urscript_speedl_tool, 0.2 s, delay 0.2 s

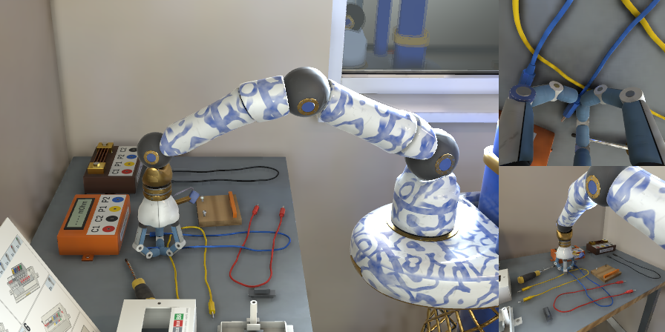R -186 836 1269, -1 100 0, 14 0 -99, 5, tips 0 -15 130, 5 4 129, -9 7 130. Base. Camera 833, 0 44 90, 100 -1 0

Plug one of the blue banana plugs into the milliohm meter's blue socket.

speedl(in_tool([-0.002, -0.002, -0.071, 0.00, 0.00, 0.00]), a=5)
rq_move(255)
set_thumb([0.000, 0.009, 0.000])
set_index([-0.006, -0.005, -0.002])
set_middle([0.006, -0.001, -0.002])
set_base([0.000, 0.000, 0.00])
